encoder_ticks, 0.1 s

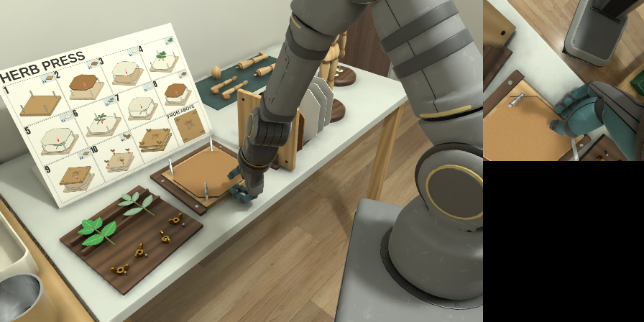R joints 27 32 3 127 37 0 145, 431 -178 36, 77 -36 -53, -46 26 -85, 14, tips 13 26 105, 18 52 105, 4 55 106. Torso joints 580. Base. Camera 186 409 586, 29 -74 -61, -94 -34 -2
2354,2414,2078,3494,2472,2046,3692,14,13,26,105,18,52,105,4,55,106,580,0,0,2048

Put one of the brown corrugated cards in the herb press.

2288,2320,2011,3552,2478,2090,3703,12,13,26,105,18,52,105,4,52,105,580,0,0,2048
